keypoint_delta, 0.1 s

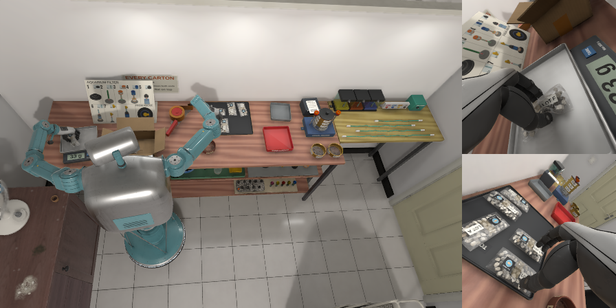R 34 1635 1188, 0 100 0, 100 0 5, 69, tips 15 5 125, 21 89 126, 4 89 125. L -851 1685 1001, 0 100 0, -83 0 -55, 23, tips 16 -25 124, 21 -62 125, 4 -64 125. Base. Camera 1734, 8 87 49, 100 -10 0

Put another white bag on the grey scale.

R500500501495500499504500500t500500500i500500500m500500500 L500500500481500487519500513t500512501i500483501m500484500 B500500500
